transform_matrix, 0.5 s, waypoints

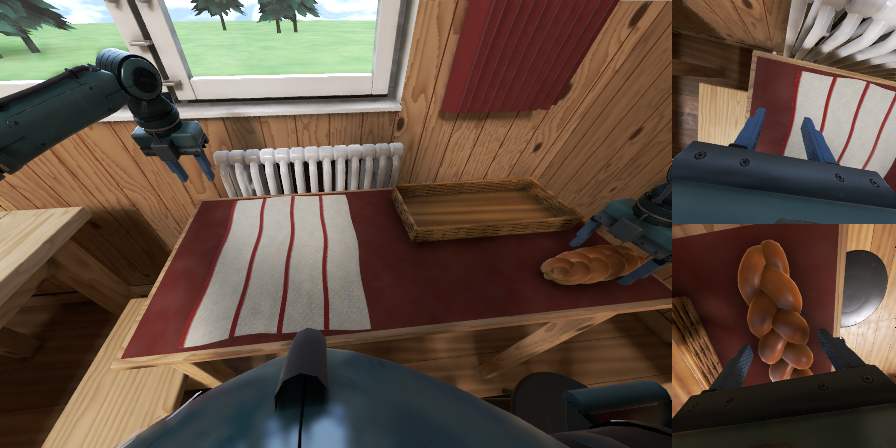R 342 -599 42, -1 -1 -100, -100 -9 1, 92. L 597 268 145, 19 0 -98, -3 -100 0, 51. Base. Head -6 44. Camera 111 -8 426, 72 -7 -69, -10 -99 0
right matrix: 0.093 -0.996 -0.012 0.342 -0.996 -0.092 -0.007 -0.599 0.006 0.013 -1.000 0.042; gripper: 0.092
left matrix: 0.981 -0.028 0.194 0.597 -0.028 -1.000 -0.004 0.268 0.194 -0.002 -0.981 0.145; gripper: 0.051
base: 0.000 0.000 0.000
head: -0.104 0.768

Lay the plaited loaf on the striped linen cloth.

right matrix: 0.093 -0.996 -0.010 0.342 -0.996 -0.093 -0.007 -0.599 0.006 0.011 -1.000 0.027; gripper: 0.083
